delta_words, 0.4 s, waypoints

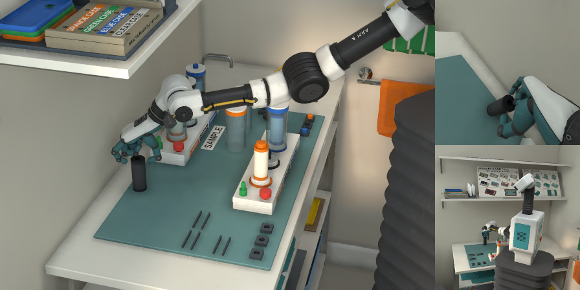R -212 988 1564, -2 100 0, -100 -2 -6, 32, tips 16 15 108, 16 79 109, 6 43 74, -10 41 66, -22 40 59. Base. Camera 1889, 0 51 86, 100 1 0

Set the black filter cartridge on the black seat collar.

R right 0 close 19t501513498i501485499m500500500r500500499l500500500 B500500500
